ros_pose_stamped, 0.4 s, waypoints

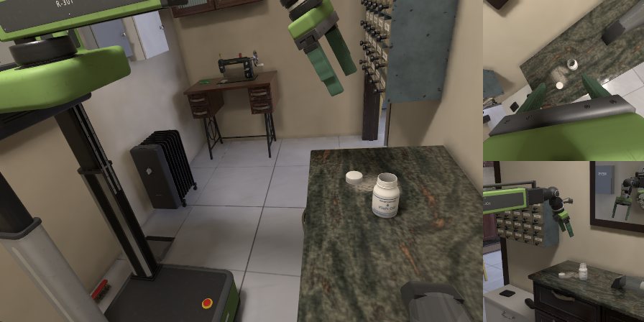R 765 -8 312, 42 -1 -91, -33 -93 -14, 84. Camera 734 -611 474, -30 82 -48, 95 24 -17
pose: {position: {x: 0.7652, y: -0.0085, z: 0.3116}, orientation: {x: -0.960, y: 0.179, z: -0.213, w: 0.033}}
gripper: {position: 0.0840}

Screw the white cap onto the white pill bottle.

pose: {position: {x: 0.7896, y: 0.0891, z: 0.3185}, orientation: {x: -0.967, y: -0.056, z: -0.248, w: 0.015}}
